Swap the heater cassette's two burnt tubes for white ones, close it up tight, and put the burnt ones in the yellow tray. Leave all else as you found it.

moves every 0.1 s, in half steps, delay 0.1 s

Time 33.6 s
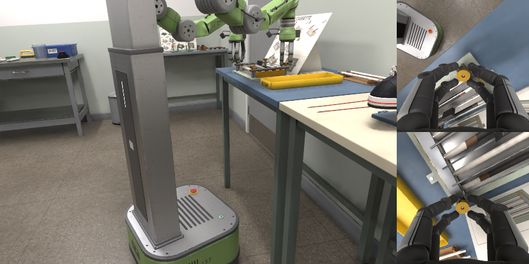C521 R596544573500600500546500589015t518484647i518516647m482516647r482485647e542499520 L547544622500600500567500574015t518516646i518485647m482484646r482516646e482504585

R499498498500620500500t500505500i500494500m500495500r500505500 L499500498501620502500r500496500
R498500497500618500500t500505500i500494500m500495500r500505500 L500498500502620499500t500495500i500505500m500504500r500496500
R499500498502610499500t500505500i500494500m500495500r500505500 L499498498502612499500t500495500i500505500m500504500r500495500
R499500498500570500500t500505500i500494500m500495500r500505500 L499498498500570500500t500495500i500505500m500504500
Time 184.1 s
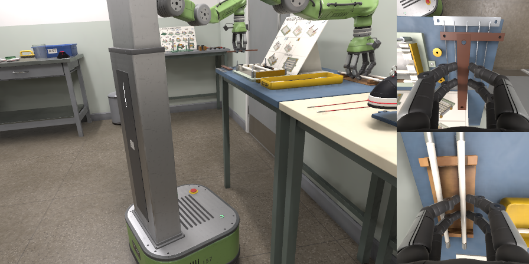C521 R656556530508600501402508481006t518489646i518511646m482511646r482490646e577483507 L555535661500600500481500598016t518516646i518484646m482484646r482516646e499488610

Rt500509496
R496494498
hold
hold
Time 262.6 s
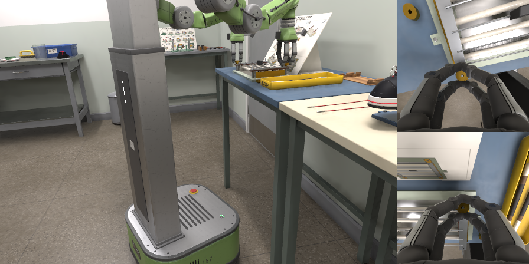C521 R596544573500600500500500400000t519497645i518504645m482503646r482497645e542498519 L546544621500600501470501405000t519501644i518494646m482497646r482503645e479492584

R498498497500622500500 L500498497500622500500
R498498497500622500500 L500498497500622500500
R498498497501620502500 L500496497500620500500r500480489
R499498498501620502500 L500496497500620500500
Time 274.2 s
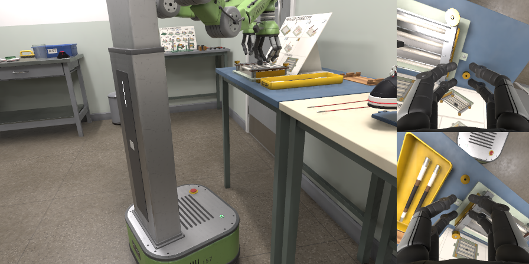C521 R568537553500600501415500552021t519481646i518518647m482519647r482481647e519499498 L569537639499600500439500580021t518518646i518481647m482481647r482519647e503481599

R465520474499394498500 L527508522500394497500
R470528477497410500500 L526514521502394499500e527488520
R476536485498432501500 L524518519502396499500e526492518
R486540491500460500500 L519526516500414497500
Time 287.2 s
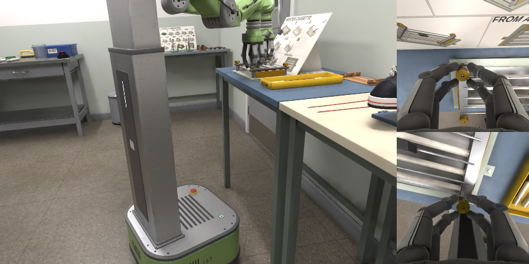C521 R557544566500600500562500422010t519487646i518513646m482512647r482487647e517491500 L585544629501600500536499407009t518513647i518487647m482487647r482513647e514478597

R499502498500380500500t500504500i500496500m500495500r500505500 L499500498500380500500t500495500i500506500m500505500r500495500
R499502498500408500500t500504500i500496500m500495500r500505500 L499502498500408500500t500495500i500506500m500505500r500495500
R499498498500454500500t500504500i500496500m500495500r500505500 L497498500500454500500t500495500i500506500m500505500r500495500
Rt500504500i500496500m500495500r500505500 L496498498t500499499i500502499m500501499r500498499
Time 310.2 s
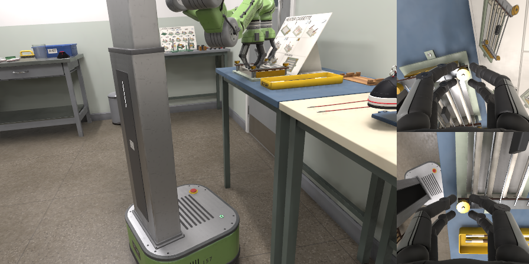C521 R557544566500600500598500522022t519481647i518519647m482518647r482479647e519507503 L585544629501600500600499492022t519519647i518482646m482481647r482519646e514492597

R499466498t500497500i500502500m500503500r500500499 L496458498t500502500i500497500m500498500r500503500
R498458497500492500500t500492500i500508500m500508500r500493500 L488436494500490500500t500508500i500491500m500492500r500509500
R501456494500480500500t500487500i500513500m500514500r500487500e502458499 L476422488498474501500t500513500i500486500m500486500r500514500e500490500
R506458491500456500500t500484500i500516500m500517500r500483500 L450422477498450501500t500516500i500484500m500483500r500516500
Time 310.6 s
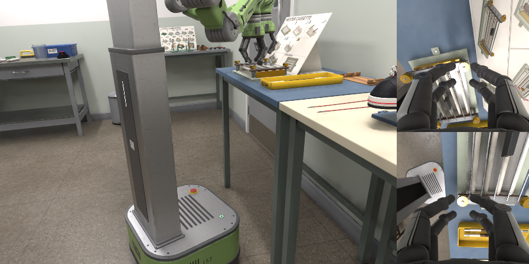C521 R558536565500600500596500529036t519474647i518525647m482525647r482475647e520501503 L583532628501600500600499501036t519526647i518474646m482475647r482526647e514490597

R509460488500432500500i500512500 L428434467498430501500i500488500r500512500
R512462483499414498500 L410452457498416501500
R514462479500404500500 L402464453497408502500
R516466478500404500500m500501500r500499500 L400472453497408502500
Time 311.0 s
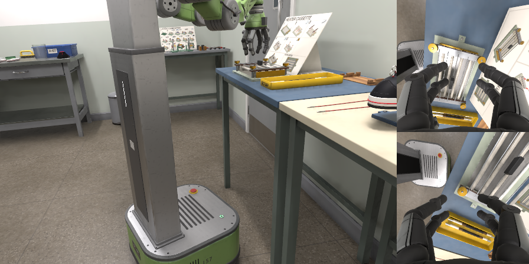C521 R561527562500600500563500578058t519462647i518537647m482538647r482463647e520491502 L565520620502600501583498556059t519537647i518463646m482463647r482537647e499487590

R518466477500410500500 L405476457498412504500
R519470478499432498500 L422480463496432505500
R519474478499456498500e504486499 L444486472495454504500
R512484486500478500500e506500501 L469494486497476502500
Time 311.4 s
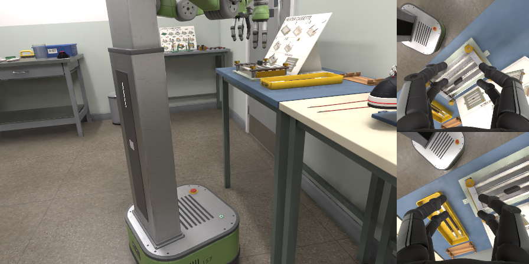C521 R564521557500600500516500599059t519462647i518537647m482538647r482462647e520485500 L548515612502600500545499589059t519537647i518463646m482462647r482538646e482482583

Re504502502 L488500494
hold
hold
hold
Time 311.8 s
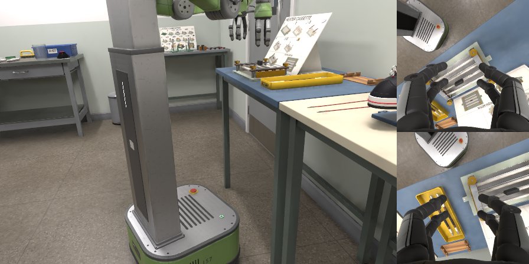C521 R565520557500600500513500599059t519462647i518537647m482538647r482462647e520485500 L547516612501600500542500591059t519537647i518463646m482462647r482538646e481481582

hold
hold
R496500498 L496500498
hold
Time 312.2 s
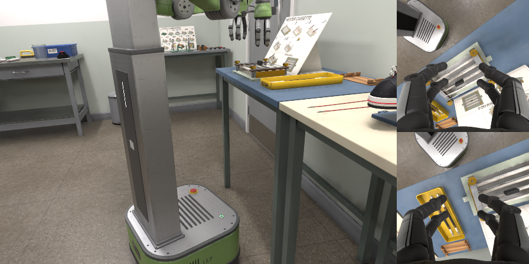C521 R565520557500600500513500599059t519462647i518537647m482538647r482462647e520485500 L547516611501600500542500591059t519537647i518463646m482462647r482538646e481481582

hold
L499498498
R499498498
hold
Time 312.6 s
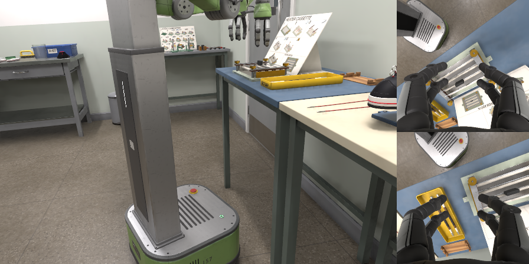C521 R565520557500600500513500599059t519462647i518537647m482538647r482462647e520485500 L547516611501600500542500591059t519537647i518463646m482462647r482538646e481481582

hold
hold
hold
hold
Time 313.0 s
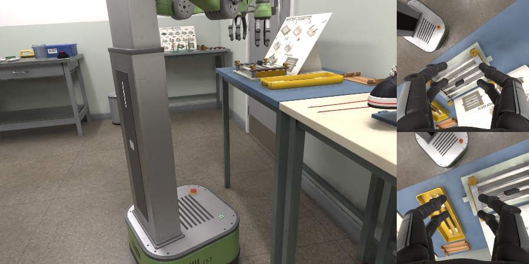C521 R565520557500600500513500599059t519462647i518537647m482538647r482462647e520485500 L547516611501600500542500591059t519537647i518463646m482462647r482538646e481481582

done
